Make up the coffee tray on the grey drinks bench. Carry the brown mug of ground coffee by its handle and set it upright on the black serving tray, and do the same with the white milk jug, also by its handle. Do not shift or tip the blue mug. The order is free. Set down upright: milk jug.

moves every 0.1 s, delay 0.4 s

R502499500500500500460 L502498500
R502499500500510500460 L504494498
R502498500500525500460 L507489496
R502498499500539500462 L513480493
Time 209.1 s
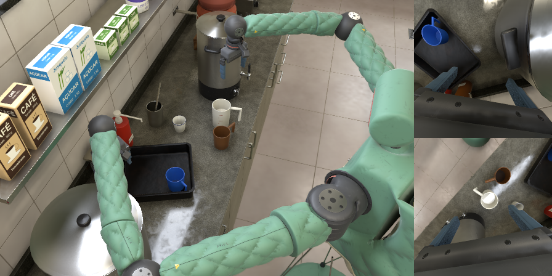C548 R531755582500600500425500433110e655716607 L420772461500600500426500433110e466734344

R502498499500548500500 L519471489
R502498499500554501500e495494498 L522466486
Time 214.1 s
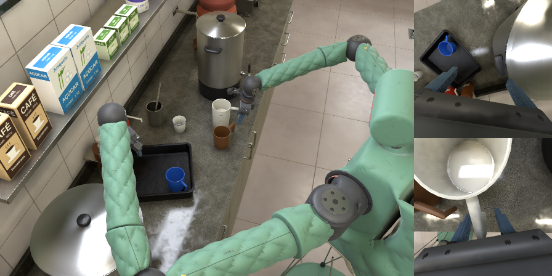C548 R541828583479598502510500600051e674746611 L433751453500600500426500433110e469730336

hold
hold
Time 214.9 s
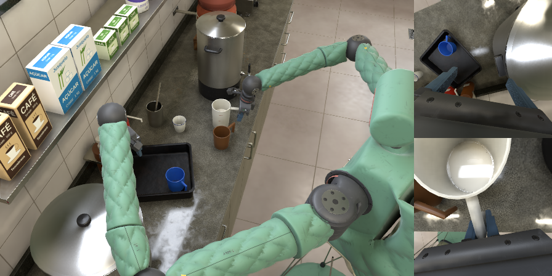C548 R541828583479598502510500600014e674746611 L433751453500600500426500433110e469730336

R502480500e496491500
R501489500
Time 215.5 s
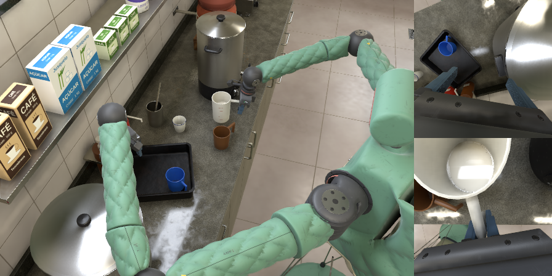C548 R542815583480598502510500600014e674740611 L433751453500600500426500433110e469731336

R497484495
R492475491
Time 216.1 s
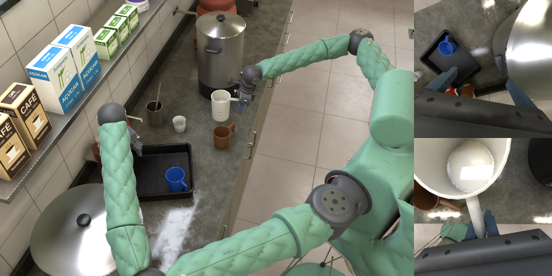C548 R540812582480598502510500600014e674739611 L433751453500600500426500433110e469731336

R462490467500491501500e450497491
R461495464500490501500e445502488
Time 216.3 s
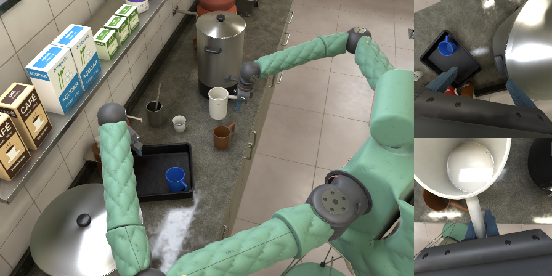C548 R536805579480598502509500600014e671736611 L433751453500600500426500433110e469731336

R461497464500491502500e446506486
R461496465500491503500e447504484
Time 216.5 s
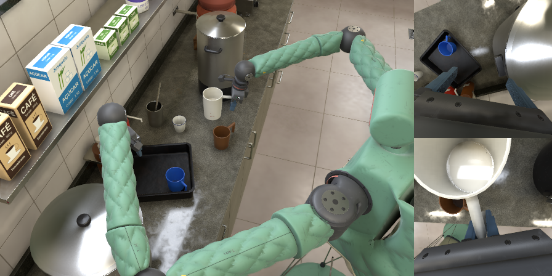C548 R529800572479598501504500600014e663734610 L433751453500600500426500433110e469731336

R462498465500491502500
R462497465500491502500
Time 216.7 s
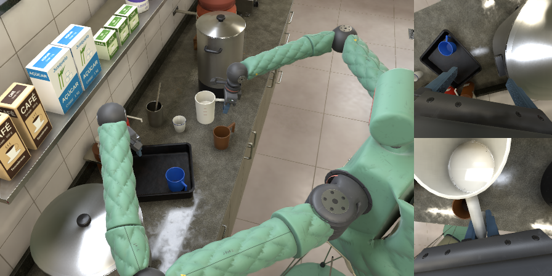C548 R521799565480598499497500600014e654732608 L433751453500600500426500433110e469730336

R461497464500491502500
R461497465500491502500
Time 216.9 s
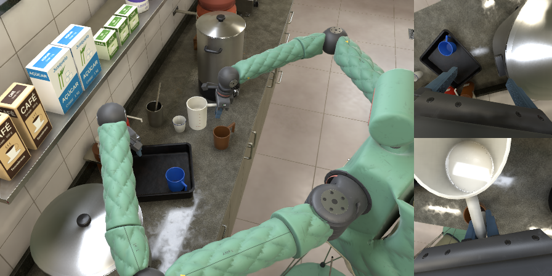C548 R512799557480598498491500600014e643733606 L433751453500600500426500433110e469730336

R461497465500491502500
R461496465500491502500
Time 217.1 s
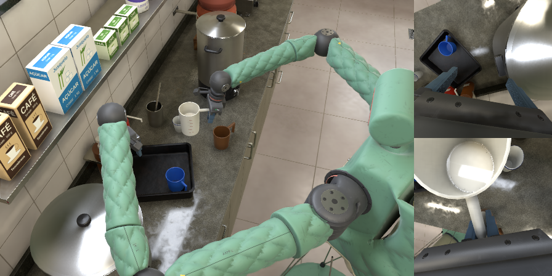C548 R503799550480598497484500599014e633733602 L433751453500600500426500433110e469730336

R461496465500491502500
R462496466500491502500
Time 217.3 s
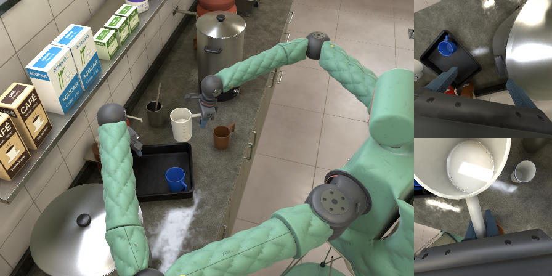C548 R495799542480598496477500597014e623734598 L433751453500600500426500433110e469730336

R461497465499491502500e453506465
R461497464499491502500
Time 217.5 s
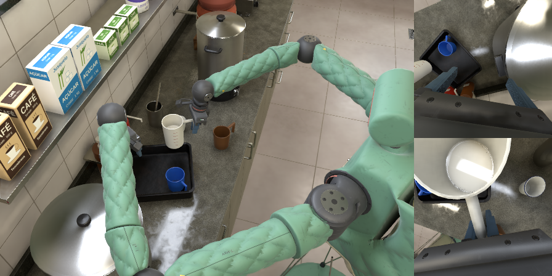C548 R486800535481598494470500596014e614734593 L433751453500600500426500433110e469730336

R462497465500491502500
R462500466500492502500
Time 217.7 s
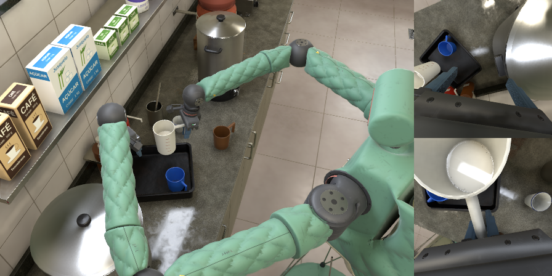C548 R477799527481598493464500593014e605735588 L433751453500600500426500433110e469730336

R464507468499494502500
R471522473499496502500
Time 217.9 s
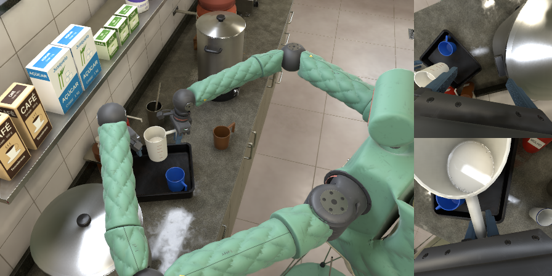C548 R468799520482598491458500591014e596735581 L433751453500600500426500433110e469730336

R480535482
R491541492500499502500
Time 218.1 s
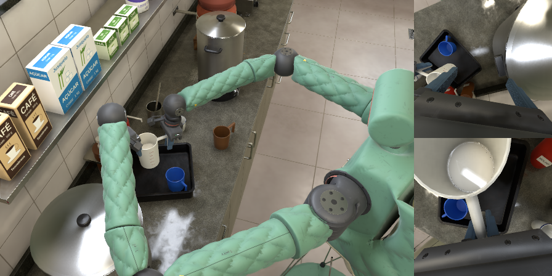C548 R460799512482598491452500588014e587736573 L433751453500600500426500433110e469730336

R499541498
R502531501
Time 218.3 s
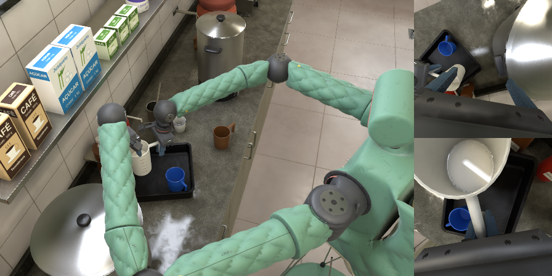C548 R452802505483598489448500586014e580738565 L433751453500600500426500433110e469730336

R502522501499500501500
R502513500
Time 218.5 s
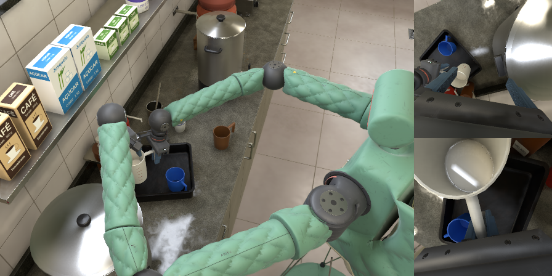C548 R448811502482598490448500585014e575742560 L433751453500600500426500433110e469730336

R502509499
hold
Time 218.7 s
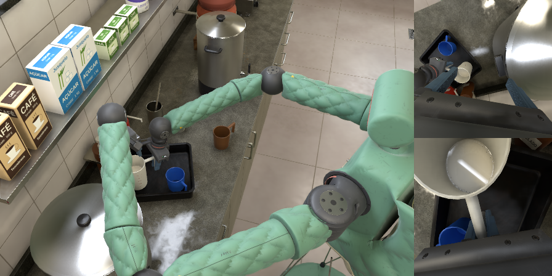C548 R448820502482598490447499585014e574747558 L433751453500600500426500433110e469730337

R502499500
hold
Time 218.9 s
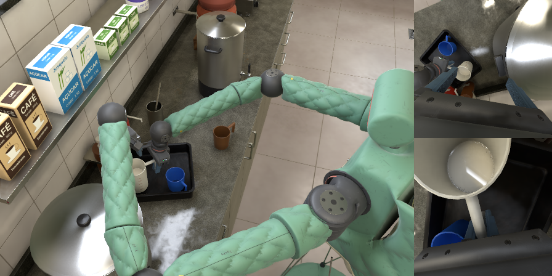C548 R448825502482598489447500585014e574750557 L433751453500600500426500433110e469730336

hold
R502499500500500499530
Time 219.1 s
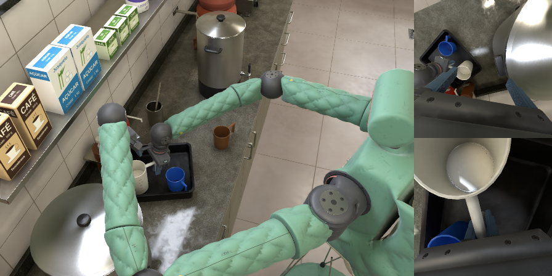C548 R448827501482598489447500585014e574752557 L433751453500600500426500433110e469730336

hold
hold
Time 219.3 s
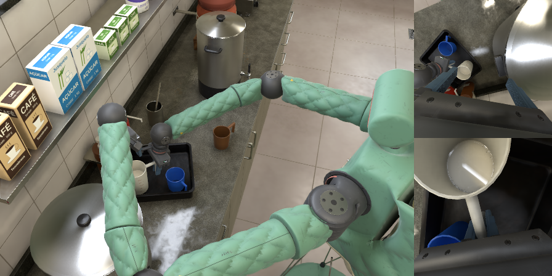C548 R448827502482598489447500585014e574752557 L433751453500600500426500433110e469730336

hold
hold
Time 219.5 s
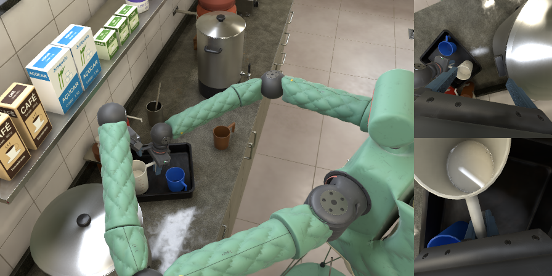C548 R448827502482598489447500585014e574752557 L433751453500600500426500433110e469730336

hold
hold
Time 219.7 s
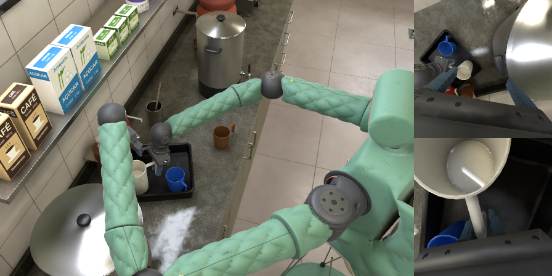C548 R448827502483598489447500585037e574752557 L433751453500600500426500433110e469730337

hold
hold
